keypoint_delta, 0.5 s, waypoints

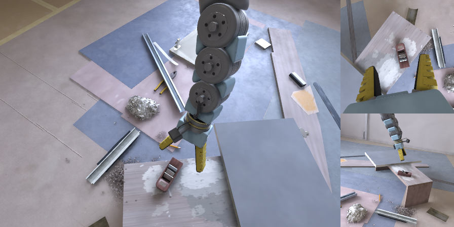R 55 535 183, -23 90 -37, -85 0 53, 92. Base. Camera 902, 4 85 53, 100 -5 0

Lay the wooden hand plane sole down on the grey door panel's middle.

R500574500 B500500500
